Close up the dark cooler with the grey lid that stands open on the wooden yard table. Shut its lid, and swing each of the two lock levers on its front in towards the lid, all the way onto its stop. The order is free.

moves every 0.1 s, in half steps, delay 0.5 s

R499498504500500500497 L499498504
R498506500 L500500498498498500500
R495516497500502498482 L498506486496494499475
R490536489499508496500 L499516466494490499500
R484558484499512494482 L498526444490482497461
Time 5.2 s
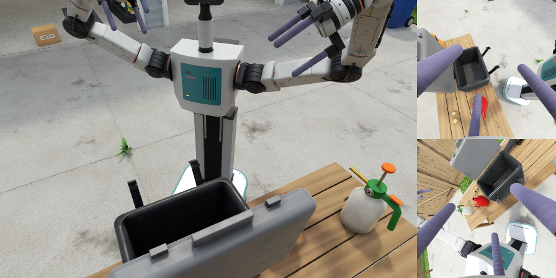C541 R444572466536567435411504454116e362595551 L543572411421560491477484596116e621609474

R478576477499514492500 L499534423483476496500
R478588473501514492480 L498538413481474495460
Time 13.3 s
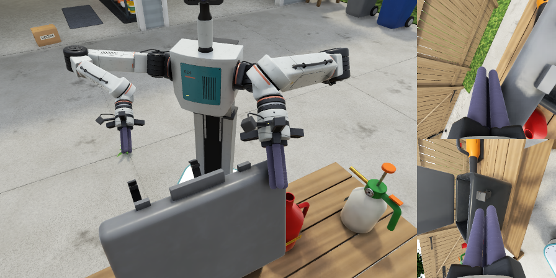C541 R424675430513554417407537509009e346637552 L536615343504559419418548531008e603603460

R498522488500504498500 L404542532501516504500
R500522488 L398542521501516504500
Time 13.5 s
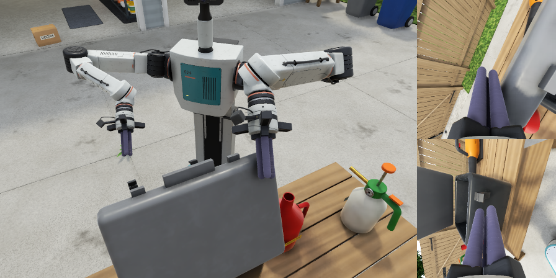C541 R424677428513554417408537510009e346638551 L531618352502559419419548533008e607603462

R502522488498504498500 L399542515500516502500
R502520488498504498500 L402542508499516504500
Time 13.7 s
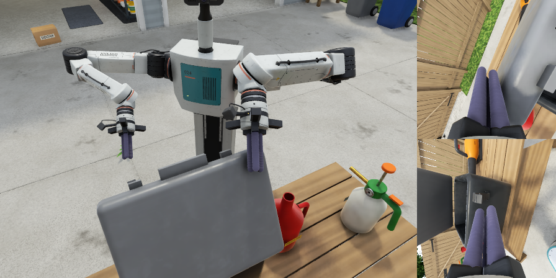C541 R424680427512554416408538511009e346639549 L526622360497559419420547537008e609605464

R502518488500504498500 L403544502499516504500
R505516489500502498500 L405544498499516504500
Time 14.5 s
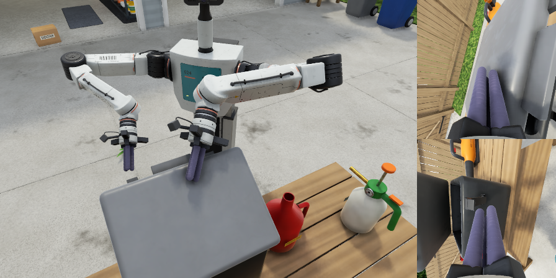C541 R425689421509553416410540516008e347641541 L485642368476558422429544555008e592604451

R505502491500502500500 L448550489498512502500
R505500493 L460550492498510502500
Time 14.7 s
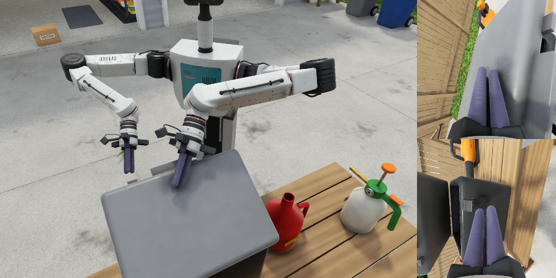C541 R425691419509552415410541516008e348642539 L474647366471558424431543559008e586607447

R506500497 L475548497500508502500
R506500497 L488542502500506502500
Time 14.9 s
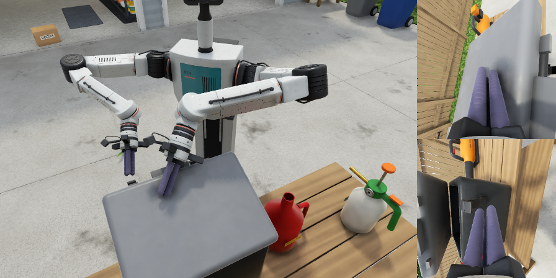C541 R425692418509552415411542517008e348642537 L465653364467558425434543562008e580609443

R504498497500502498500 L496530503
R504498499 L502522502
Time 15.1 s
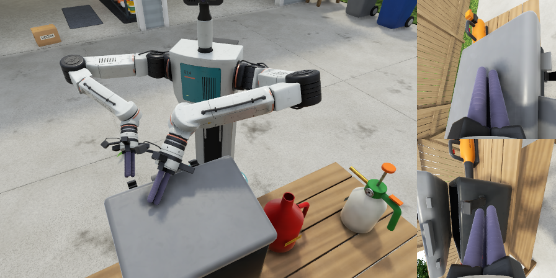C541 R425693417508552415411542517008e348642536 L457659363463557427437542565008e575613440

L502516502
hold
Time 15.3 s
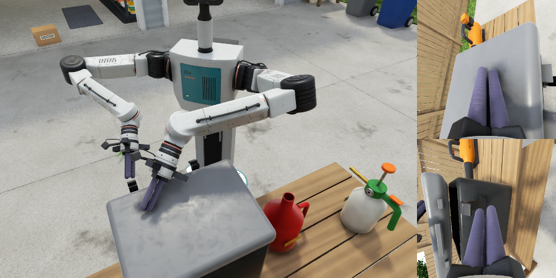C541 R426693416508552415411542518008e349642534 L453665361460557428439542567008e571616437

hold
hold
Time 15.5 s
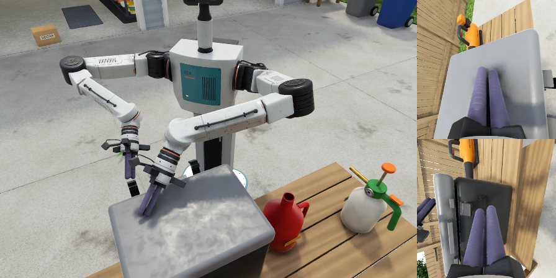C541 R426694415508552415411542518008e349642534 L451670361458557430441541569008e571619436

hold
hold
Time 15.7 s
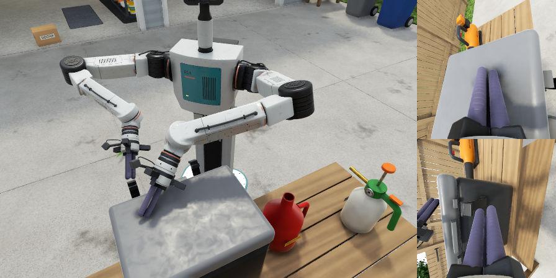C541 R426693415508552415412543519008e349642533 L451671361457556429440542569008e571620436

hold
R502500498
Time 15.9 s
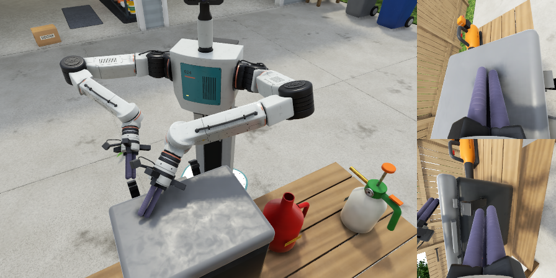C541 R426693415507552415412543519008e349643533 L451671361457555429440542568008e571620436

hold
hold
R500498502
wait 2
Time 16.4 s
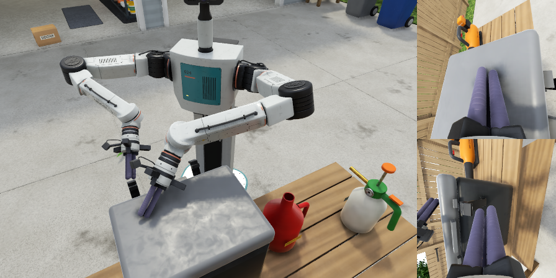C541 R426693415508552415412543519008e349643533 L451671361457555429440542568008e571620436

hold
hold
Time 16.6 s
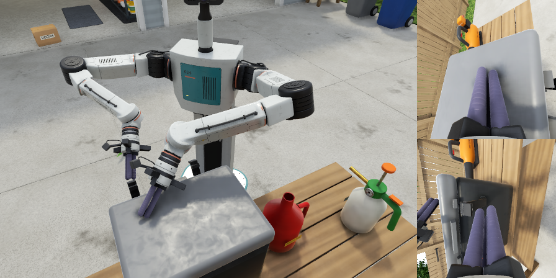C541 R426694415507552415412543519008e349643533 L451671361457555429440542568008e571620436

hold
hold
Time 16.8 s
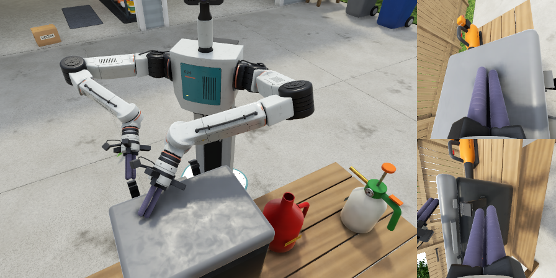C541 R426694415507552415412543519008e349643533 L451671361457555429440542568008e571620436

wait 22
R505498491 L502518502
R512498482 L502522502
R514492474 L502528502
R516484469 L502534502
R517472463 L502542502
R522464456 L502548502
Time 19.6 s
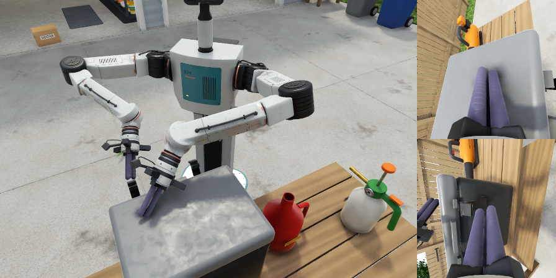C541 R426694415507552415412543519008e349643533 L451671361457556429440542568008e571620436

R523462448 L502552502
R523466446 L502554502
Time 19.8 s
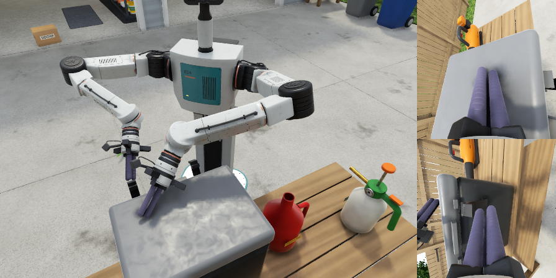C541 R427693413507552415412543519008e350642531 L451671361457555429440542568008e571620436

R519474453
R515484463
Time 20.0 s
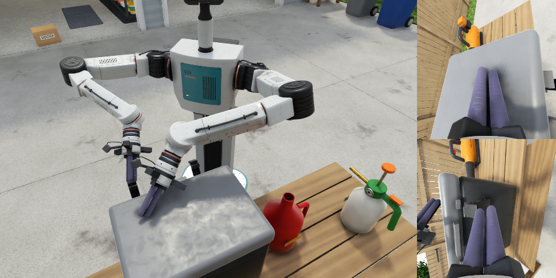C541 R429692410507552415412543519008e351641527 L451671361457554428440542568008e571621436

R512492472 L499554506
R509496477 L497554510
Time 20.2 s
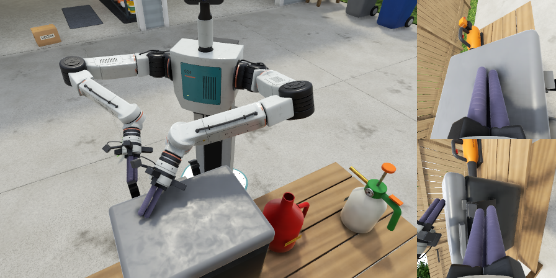C541 R431688406507552415412543519008e353639523 L451671362456553427440543567008e571621436

R510498474 L496554513
R510500472498498500500 L494554515
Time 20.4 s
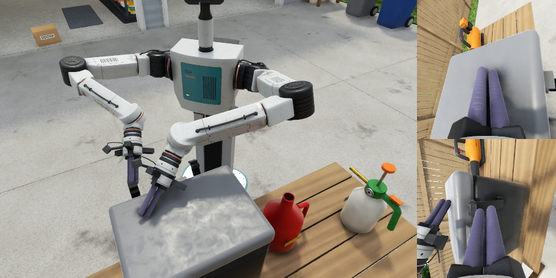C541 R434684400507552415412543519008e356636518 L451671362456553427440543567008e571622436

R509502477
hold
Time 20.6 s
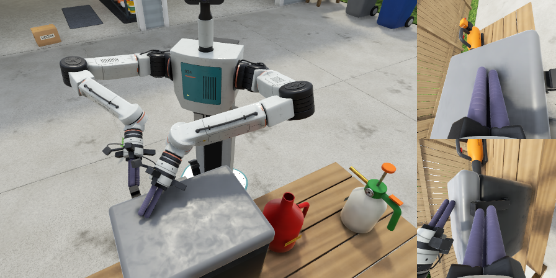C541 R436682396507552415412543519008e358635514 L451671362456552427439543567008e571622436

hold
L494554517
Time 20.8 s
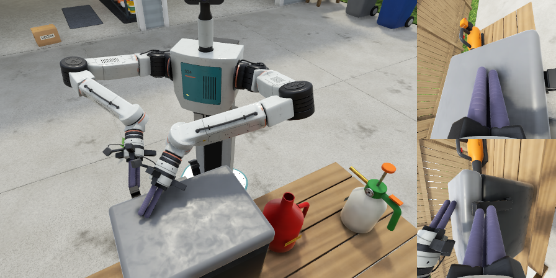C541 R436681395507552415412543519008e359635512 L451671362456552427439543567008e571622435

hold
hold
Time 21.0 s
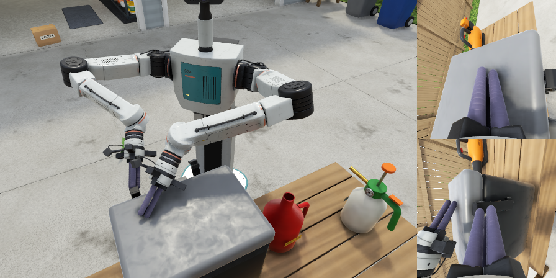C541 R436681394507552415412543520008e359635512 L451671362457552426439544566008e570622435

hold
hold
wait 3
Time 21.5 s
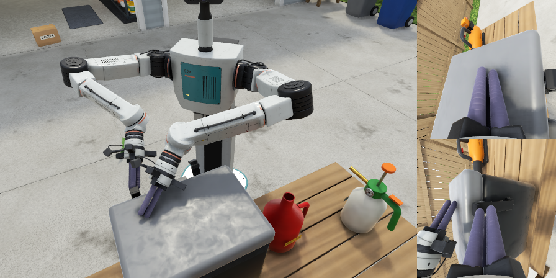C541 R436681394507552415412543519008e359635511 L451671362457552426439544566008e570622435

hold
hold
L494554515
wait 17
R506502487 L496544513
R504502501500496502500 L497532510
R509506531500490502500 L499514506
R515510564500484500500 L505498503
R524508583500478500500 L513482506
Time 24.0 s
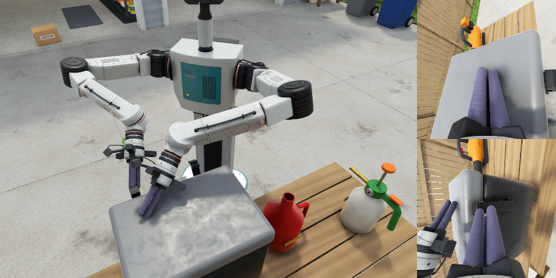C541 R436681394507552415412543519008e359635511 L451671362458552426439544566008e570621435

R539510589500470500500 L526468512500498500500
R548512584500466500500 L552462525500496500500
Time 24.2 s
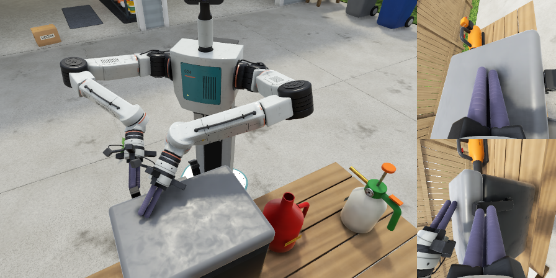C541 R436681394507552415412543519008e359635512 L451671362458553427439543566008e570621436

R551514575500464500500 L578470535502492500500
R554514565502464500500 L591482541502490500500
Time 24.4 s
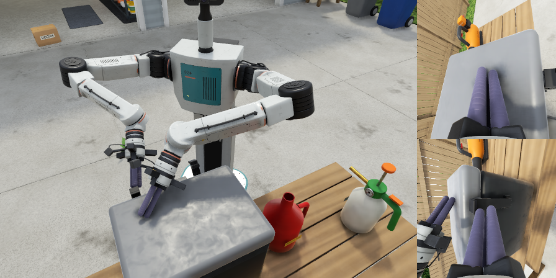C541 R438683398510552415411542515008e358635514 L451671362457556429440542569008e570620436

R553516559502464500500 L597490543502486498500
R555516557500464500500 L599496542504484497500
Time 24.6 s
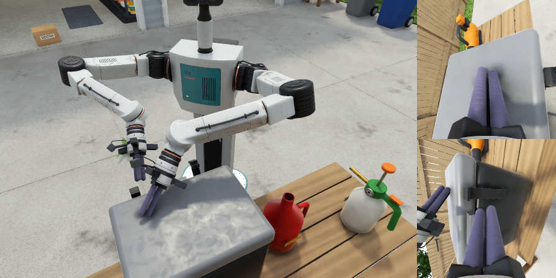C541 R440684407518552417410542507008e355636520 L452669362457557430441541569008e572619437

R559516558500464500500 L599502544504484497500
R567518561502464500500 L599506544504484497500e568512535
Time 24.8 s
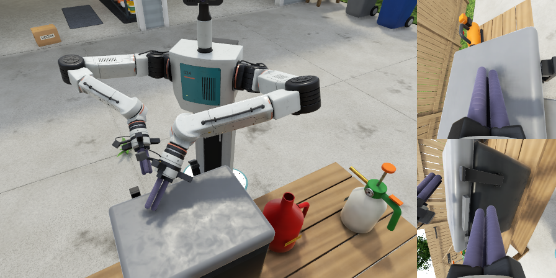C541 R445685416529552419410542495008e352637526 L458665365459557429439541568008e576617439

R577520558502466500500e508496475 L597512545504484497500
R579518545500474500500e514504458 L589520540502488498500
